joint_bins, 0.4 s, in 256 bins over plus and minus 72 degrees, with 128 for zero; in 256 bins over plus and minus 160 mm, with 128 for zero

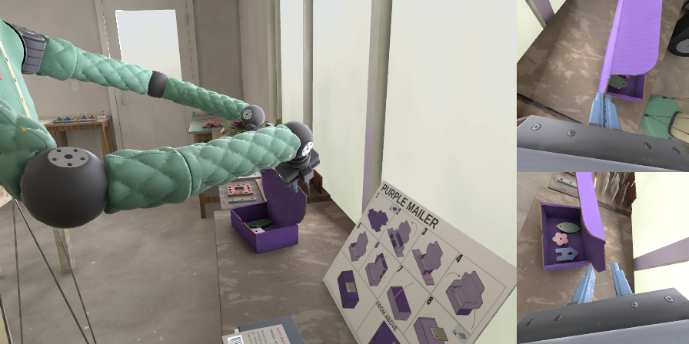R joints 62 30 -70 80 89 -55 -81, 923 -12 218, 16 64 -75, 83 32 45, 30. L joints 65 54 -82 92 96 -53 -39, 837 279 176, 15 -49 -86, -93 -35 4, 2. Torso joints 868. Base. Camera 779 -999 560, 3 96 -29, 100 -4 -4

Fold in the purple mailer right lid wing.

140 113 121 100 142 93 137 70 128 128 128 128 128 128 128 0 128 128 128 128
